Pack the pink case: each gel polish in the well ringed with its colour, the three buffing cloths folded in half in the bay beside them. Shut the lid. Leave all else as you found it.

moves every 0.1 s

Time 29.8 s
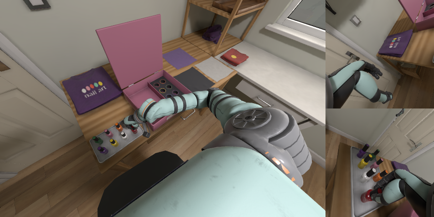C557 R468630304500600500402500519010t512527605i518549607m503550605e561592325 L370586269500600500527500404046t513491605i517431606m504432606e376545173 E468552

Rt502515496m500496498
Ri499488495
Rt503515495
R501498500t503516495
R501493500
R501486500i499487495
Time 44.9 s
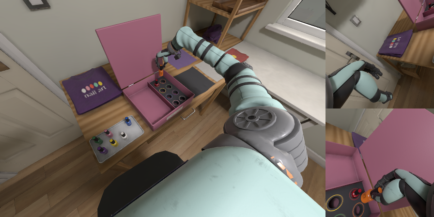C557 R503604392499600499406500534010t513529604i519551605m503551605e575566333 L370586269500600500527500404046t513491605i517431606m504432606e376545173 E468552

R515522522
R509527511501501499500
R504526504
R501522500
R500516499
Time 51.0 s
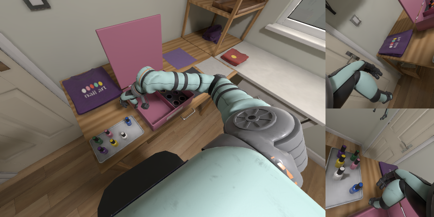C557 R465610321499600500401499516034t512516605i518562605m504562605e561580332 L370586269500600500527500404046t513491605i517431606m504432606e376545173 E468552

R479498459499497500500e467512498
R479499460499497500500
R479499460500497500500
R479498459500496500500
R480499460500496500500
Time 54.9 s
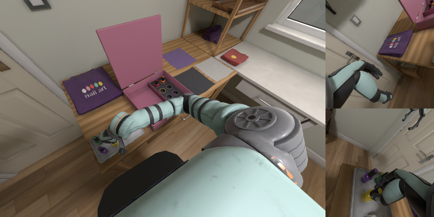C557 R446630287500600500400500507010t513528604i518550605m503550605e534597321 L370586269500600500527500404046t513491605i517431606m504432606e376545173 E468552

hold
R501492500
R501484500
R501477500
R501470499
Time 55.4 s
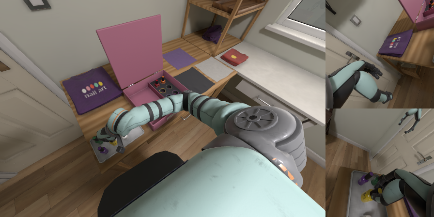C557 R446623287500600500400500507010t513528604i518550605m503550605e533595322 L370586269500600500527500404046t513491605i517431606m504432606e376545173 E468552

R501462500
R502457501
R508459509
R514465519e508478516
R520478528500501500500e522486514
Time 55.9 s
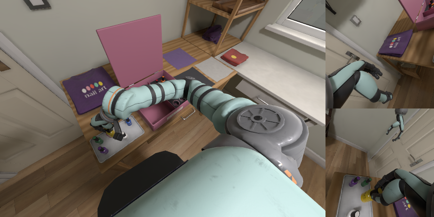C557 R450603293500600500400500507010t513528604i518550605m503550605e531583330 L370586269500600500527500404046t513491605i517431606m504432606e376545173 E468552

R525490534500503500500e534493510
R527497537500503500500
R526499537500502499500
R526499536501502499500
R526499537501503500500
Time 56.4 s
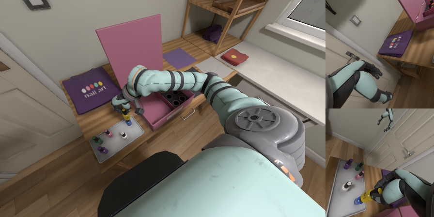C557 R464601313500600500401500512010t513528604i518550605m503550605e552579334 L370586269500600500527500404046t513491605i517431606m504432606e376545173 E468552

R526499537
R526499537500502500500e534495496
R526499537500502500500e531495494
R526499537500502500500e529492494
R526499537501503500500e526491494
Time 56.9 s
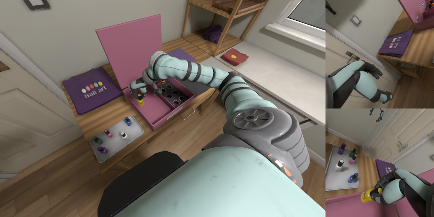C557 R478602334500600499401500516010t513528604i518550605m503550605e571575331 L370586269500600500527500404046t513491605i517431606m504432606e376545173 E468552

R526499536e523492494
R526498536500502499500e520492494
R526499537500503499500
R526499537
R526499536500502500500
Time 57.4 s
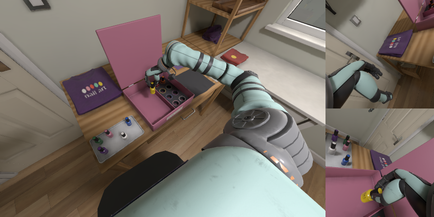C557 R492602355500600500402500519010t513528604i518550605m503550605e582571328 L370586269500600500527500404046t513491605i517431606m504432606e376545173 E468552

R526499536500503500500
R525499536501503500500
R524506535501502500500
R522514531501502500500
R516522521
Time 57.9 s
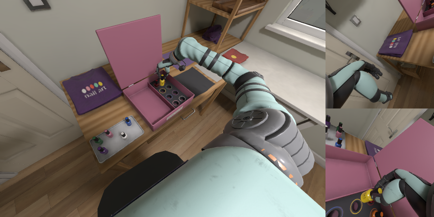C557 R505607373500600500403500524010t513528604i518550605m503550605e586570326 L370586269500600500527500404046t513491605i517431606m504432606e376545173 E468552

R509527512
R503526504e494518496
R501522500e495516496
R501516499
R501510499
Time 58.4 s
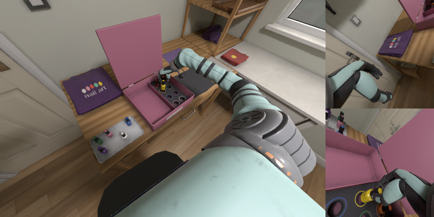C557 R506619376500600500403500524010t513528604i518550605m503550605e584577324 L370586269500600500527500404046t513491605i517431606m504432606e376545173 E468552

R500505499
hold
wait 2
R501498499
hold
R501500499501500501500t500515495i499490497m501494497
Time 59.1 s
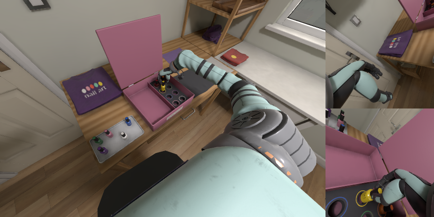C557 R506621376500600500403500524010t513528604i518550605m503550605e584578323 L370586269500600500527500404046t513491605i517431606m504432606e376545173 E468552

R501503498
R501505498501500501500
R501506499
R501508499
R500510499
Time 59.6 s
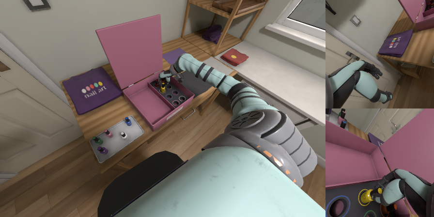C557 R507625375499600501403498524010t512527604i517550605m504550605e584581322 L370586269500600500527500404046t513491605i517431606m504432606e376545173 E468552

R500511499
R501510499
R501507499
R501505500t501512496i500492497m500495498
Rt500504499i500497499m500498499
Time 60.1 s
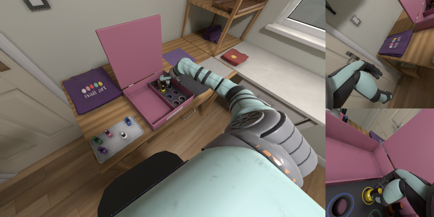C557 R507630376499600502403498524010t512527604i518550605m503550605e583583321 L370586269500600500527500404046t513491605i517431606m504432606e376545173 E468552

R500499499t500499500i500501500m500501500
Rt500499500i500502500
Rt500499500i500502500m500502500
Rt500498500i500502500m500503500
Rt500494500i499506500m500507500
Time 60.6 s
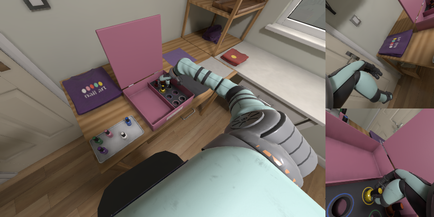C557 R506630375499600502403498524017t512524604i518553605m503554605e583584321 L370586269500600500527500404046t513491605i517431606m504432606e376545173 E468552

Ri500506500
Rt501497500
hold
hold
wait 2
R501492499t500499500i500501500m500501500
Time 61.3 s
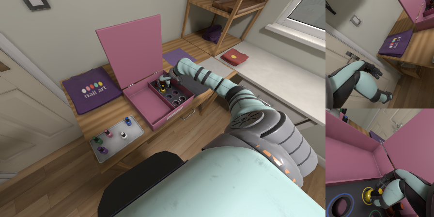C557 R506630375499600502403498524026t513520604i518559605m503559605e583584321 L370586269500600500527500404046t513491605i517431606m504432606e376545173 E468552

R501484499
R501476500
R499470498
R493465492
R486465484t500497500i500502500m500502500
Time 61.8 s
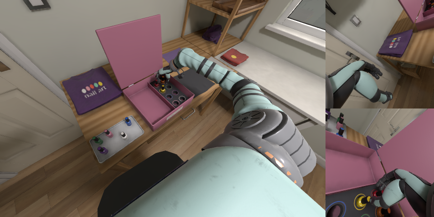C557 R504615373499600502403498524028t513519604i518560605m503560605e585577323 L370586269500600500527500404046t513491605i517431606m504432606e376545173 E468552

R478475476500499500500i500503500m500503500
R473488469499498500500t500497500
R470495466499497500500
R469497465e484510505
R469499465500498500500
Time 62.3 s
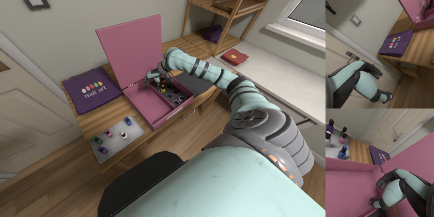C557 R488610356499600501402499521034t512516604i518562605m503563605e581576327 L370586269500600500527500404046t513491605i517431606m504432606e376545173 E468552

R469499466500497501500
R469498466
R469498465499498500500
R469499465499498500500
R469499465500498500500e469512503
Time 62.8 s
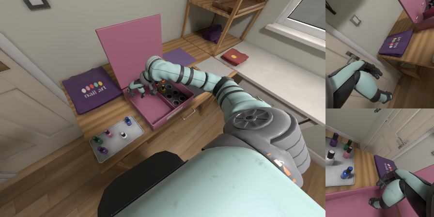C557 R471610337499600501401499517034t512516604i518562605m503563605e567580330 L370586269500600500527500404046t513491605i517431606m504432606e376545173 E468552

R470499466500498500500e467512501
R470498466499498500500
R470498465499498500500
R470499465500498501500
R469499466500497501500
